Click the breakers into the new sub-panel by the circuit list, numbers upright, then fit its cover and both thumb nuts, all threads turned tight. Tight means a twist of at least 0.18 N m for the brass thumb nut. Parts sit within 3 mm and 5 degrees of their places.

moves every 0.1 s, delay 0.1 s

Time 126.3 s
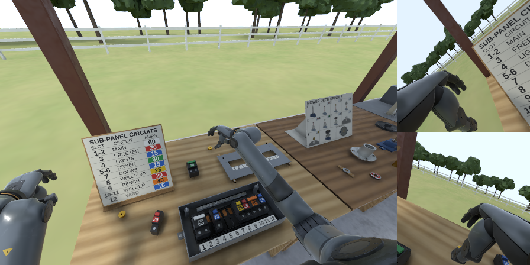C538 R526626399463590522469466589066t517506624i527589624m506589625r487541566e582613286 L380609314480594528550534420069t517496624i527411625m506411624r487460567e422625212

R531501530501505483500
R528502528498505484500
R522502522496503488500
R518502517495502491500
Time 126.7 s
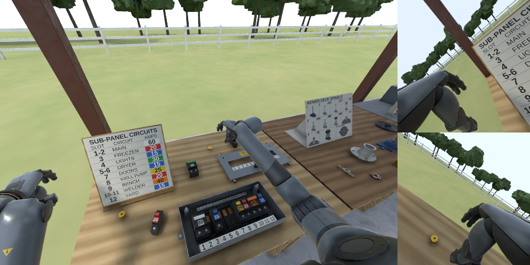C538 R538627410485597522468475591068t517504624i527590625m506589625r487541566e582606295 L380609314480594528550534420069t517496624i527411625m506411624r487460567e422625212

R519505518493502491500
R524508523491502491500
R528514528490502493500
R530518530490501495500
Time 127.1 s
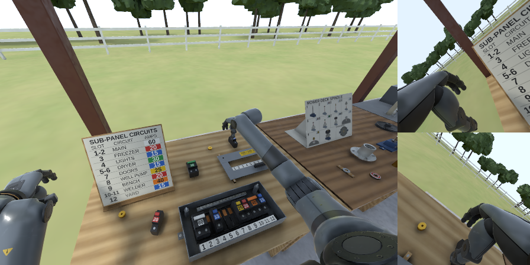C537 R549631420498600509468491594068t517504624i527590625m506589625r487541566e578596307 L380609314480594528550534420069t517496624i527411625m506411624r487460567e422625212

R525516525492500498500
R517511516495500499500
R509506507
hold
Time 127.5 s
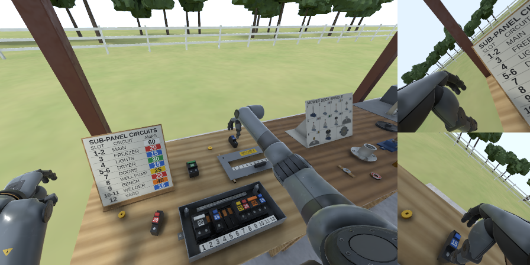C538 R557636427500600500468500595068t517504624i527590625m506589625r487541566e570587315 L380610314480594528550534420069t517496624i527411625m506411624r487460567e422625212

hold
hold
hold
hold
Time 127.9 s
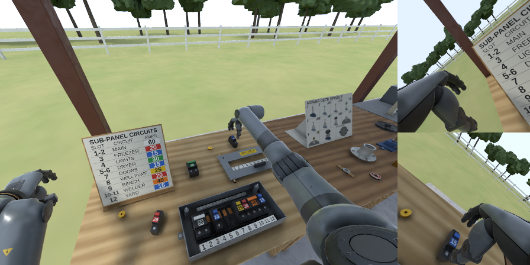C538 R557636427500600500468500595068t517504624i527590625m506589625r487541566e570587315 L380609314480594528550534420069t517496624i527411625m506411624r487460567e422625212

R499503501t500503500i500495500m500495500
R500506501
R500509501499501501500m500495500
R500512501t500503500i500495500m500495500
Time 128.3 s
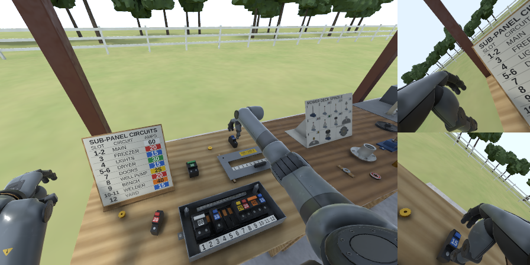C538 R557639427499600500469500595062t517507624i527585625m506584625r487541566e569586316 L380609314480594528550534420069t517496624i527411625m506411624r487460567e422625212

R500514501m500495500
R500513501t500503500i500495500m500494500
R499512501t500503500i500495500m500494500
R500511501t500503500i500495500m500494500
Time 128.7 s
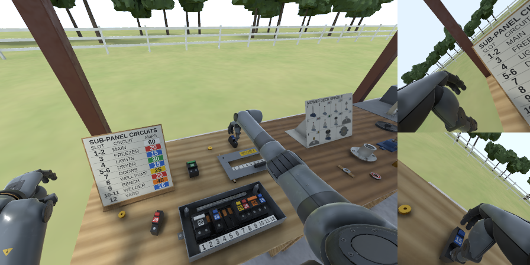C538 R557644428499600500469500595052t517510624i527579625m506578625r487541566e565586317 L380609314480594528550534420069t517496624i527411625m506411624r487460567e422625212

R500508500t500503500i500495500m500494500
R500505500t500504500i500495500m500494500
R500504500i499495500m500499500
R500503500t499504500i499495500
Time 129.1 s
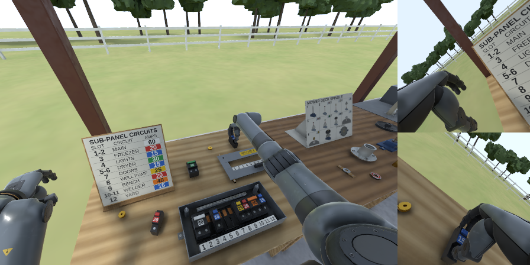C538 R557647428499600500469500595042t517514624i526573625m506572625r487541566e564585318 L380609314480594528550534420069t517496624i527411625m506411624r487460567e422625212

Rt499505500i499495500
Rt500506500i499494500
Rt500502500i500499500
Rt501513498i500494498m500493498r500500499
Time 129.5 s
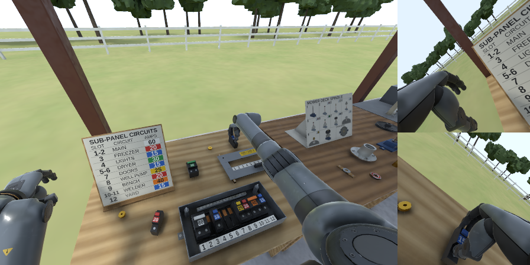C538 R557648428499600500469500595038t516516624i526570625m506573625r487541566e563585318 L380609314480594528550534420069t517496624i527411625m506411624r487460567e422625212

Rt502525494i499488496m500487496r500500497
R500499500t503534490i499483495m500484494
Rr500500497
Rt504533490i498481495m500484495r500500497
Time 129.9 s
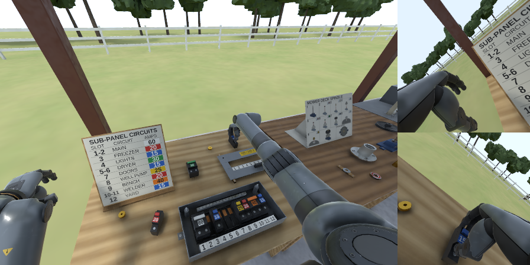C538 R557648428499600499469500595034t516519624i526570625m506570624r487541564e563585318 L380609314480594528550534420069t517496624i527411625m506411624r487460567e422625212

hold
R500497500r500500497
R500492500
R500489499m500484494r500501497
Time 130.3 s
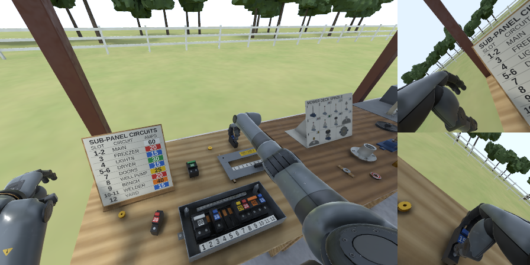C538 R557647428499600500469500595034t516519624i526569625m506570625r487541560e564585318 L380609314480594528550534420069t517496624i527411625m506411624r487460567e422625212

R500492499
hold
R500498500t505533490r500501498
hold
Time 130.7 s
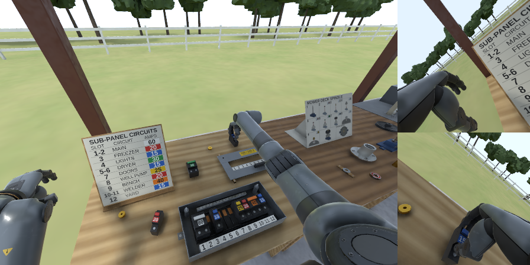C538 R557644428499600500469500595034t516519624i526569625m506570625r487542558e565586317 L380609314480594528550534420069t517496624i527411625m506411624r487460567e422625212

hold
R501496499e500497500 L500496499e498496499
R501490499e500491500 L500490499e498490499
R500484500e500484500 L500484499e500484500
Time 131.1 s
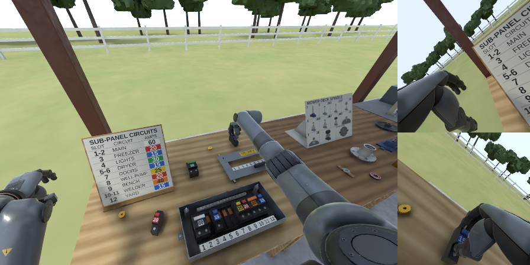C538 R557644428499600499469500595034t516519624i526569625m506570625r486542556e566586317 L380609314480594528550534420069t517496624i527411625m506411624r487460567e421624212

R500478500e501481500 L500479500e499481502
R500473500e503481499 L500474500e497479504
R500476499e502481499 L500476499e498479502
R500479499e500480499 L500479499e500479500
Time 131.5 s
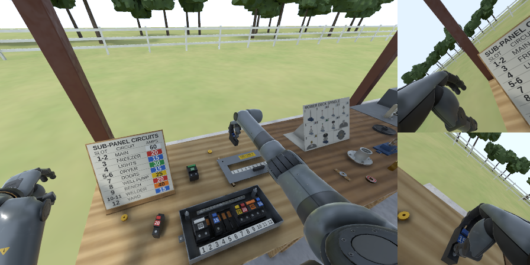C538 R557642428499600500469500595034t516519624i526569625m506570625r486542556e566586317 L380607314480594528550534420069t517496624i527411625m506411624r487460567e421624213

R500480499e499479500 L500480500e501479500
R500479500e500479500 L500480500e501479500
R499479500e500479500 L500480500e500480500
R500479500e500480500 L500480499e500480500
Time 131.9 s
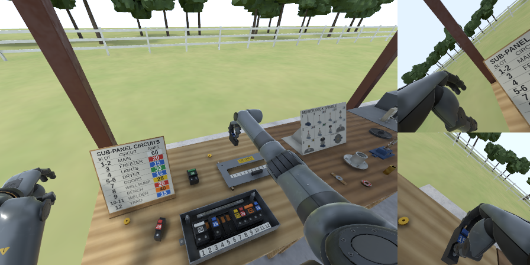C538 R557642428499600500469500595034t516519624i526569625m506570625r486542556e566587317 L380608314480594528550534420069t517496624i527411625m506411624r487460567e421625213

R500479500e500480500 L500480499e500480500
R500480500e500480500 L500481499e500480500
R500481500e500481500 L500482500e500480500
R500482500e500481500 L500482500e500480500
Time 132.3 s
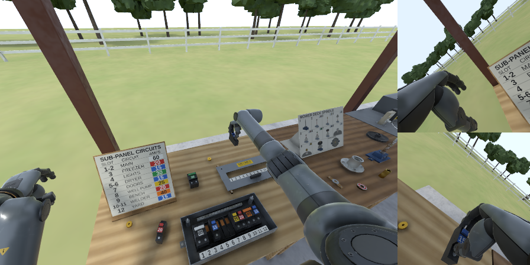C538 R557642428499600500469500595034t516519624i526569625m506570625r486542556e566587317 L380608314480594528550534420069t517496624i527411625m506411624r487460567e421625213

R500481499e500481500 L499480500e500480500
R500480500e499480500 L500481499e501480499
R500484500e498480500 L500485499e503481497
R500491499e498486500 L500491499e503486497
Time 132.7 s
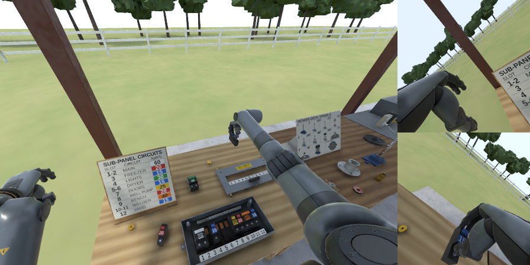C538 R557643428499600500469500595034t516519624i526569625m506570625r486542556e566586317 L380609314480594528550534420069t517496624i527411625m506411624r487460567e421624212

L500497500
hold
hold
hold
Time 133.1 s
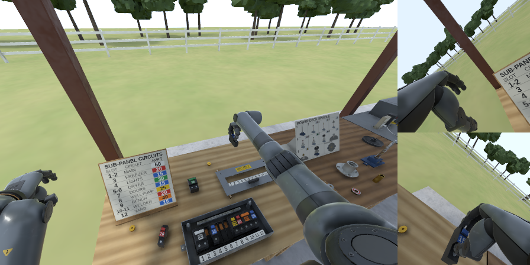C538 R557644428499600500469500595034t516519624i526569625m506570625r486542556e565586317 L380610314480594528550534420069t517496624i527411625m506411624r487460567e422625212

hold
R498500491
R496501479
R494504465
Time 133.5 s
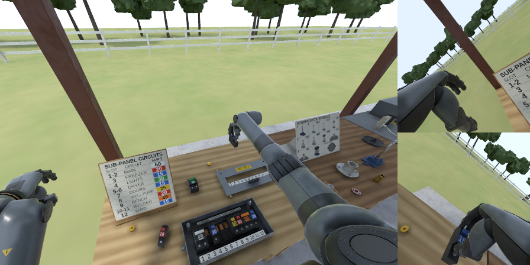C538 R556645423500600500469500595034t516519624i526569625m506570625r486542556e571591312 L380610314480594528550534420069t517496624i527411625m506411624r487460567e422625212

R492505454500500500500
R491506448
R490506446500500500500
R488507446
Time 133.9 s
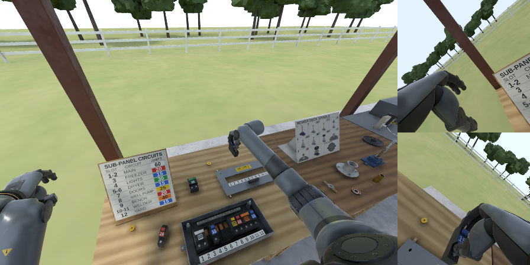C538 R552648403500600500469500595034t516519624i526569625m506570625r486542556e583606294 L380609314480594528550534420069t517496624i527411625m506411624r487460567e421625212

R488507446
R489508446499500500500
R489508446
R489508446
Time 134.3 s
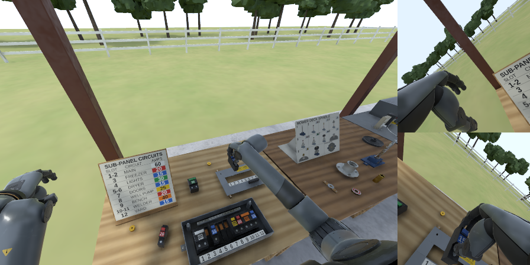C538 R548650382500600500470500595034t516519624i526569625m506570625r486542556e589612279 L380610314480594528550534420069t517496624i527411625m506411624r487460567e422625212

R489508446
R489508446499500500500
R489508446
R489509446
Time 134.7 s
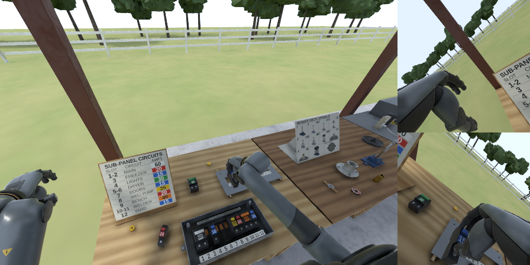C538 R543654356500600500470500595034t516519624i526569625m506570625r486542556e593616255 L380609314480594528550534420069t517496624i527411625m506411624r487460567e422625212

R489509447
R489510447
R490512447
R490513449
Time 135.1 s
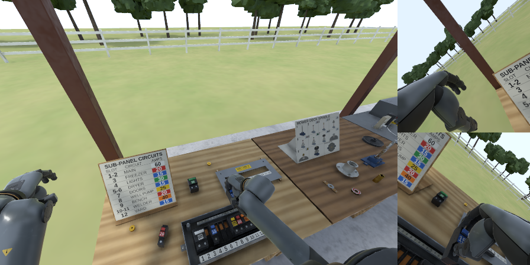C538 R539658336500600500470500595034t516519624i526569625m506570625r486542556e594615239 L380609314480594528550534420069t517496624i527411625m506411624r487460567e422625212

R491514453e497488458
R493511464500501500500e497489468
R495508475
R498505488
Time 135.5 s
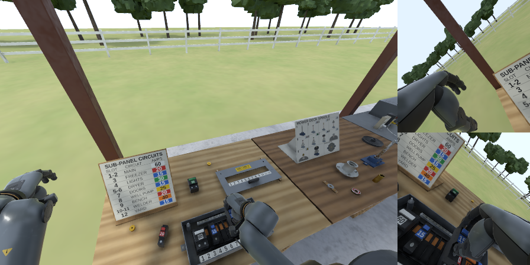C537 R536663318500600501471499596034t516519624i526569625m506570625r486542556e592611221 L380609314480594528550534420069t517496624i527411625m506411624r487460567e422625212

R499502496499499500500
hold
hold
R500506502500500501500
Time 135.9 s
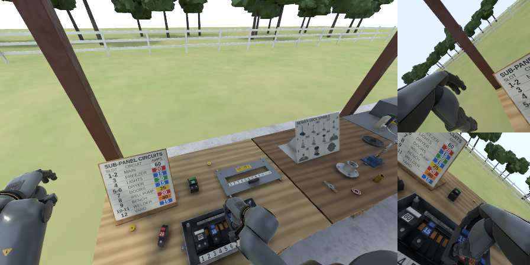C538 R535664316500600500470500595034t516519624i526569625m506570625r486542556e592610218 L380609314480594528550534420069t517496624i527411625m506411624r487460567e422625212

R500514504
R499521503501500501500
R500526501
R500528500
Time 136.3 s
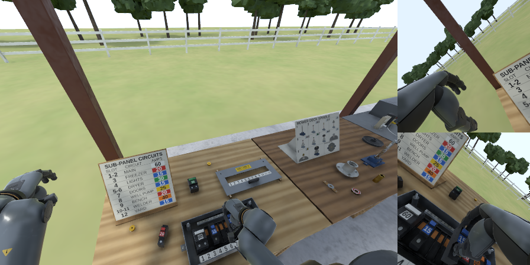C538 R535672317499600501470499595034t516519624i526569625m506570625r486542556e590611218 L380609314480594528550534420069t517496624i527411625m506411624r487460567e422625212

R500526500
R501520500
R501514500
R501511500
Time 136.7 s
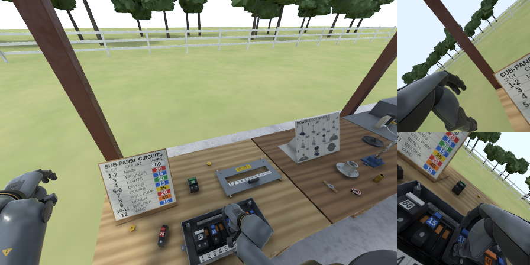C538 R535681317499600501470499595034t517519624i526569625m506570625r486542556e587613219 L380609314480594528550534420069t517496624i527411625m506411624r487460567e422625212

R500510500
R501511500
R502513500
R502515500
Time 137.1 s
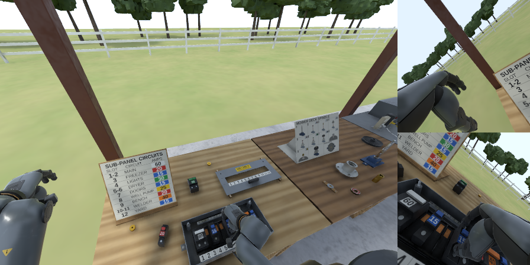C537 R535683318499600501470499595034t516518624i525568625m506568624r486542556e587614221 L380609315480594529550535421069t517496624i527411625m506411624r487460567e422625213

R502517500
R502514500
R502510500
R502506500
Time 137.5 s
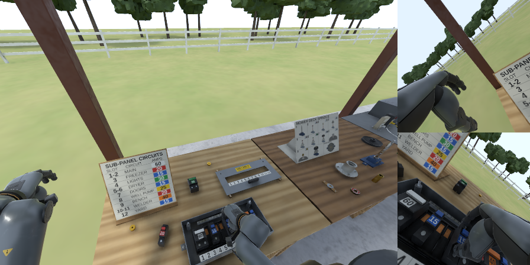C537 R535683318499600500470499595034t516518624i525568625m506568624r486542556e587614221 L380610315480594529550535421069t517496624i527411625m506411624r487460567e422625213

R502502499
R502499499
R501497500
R501497500
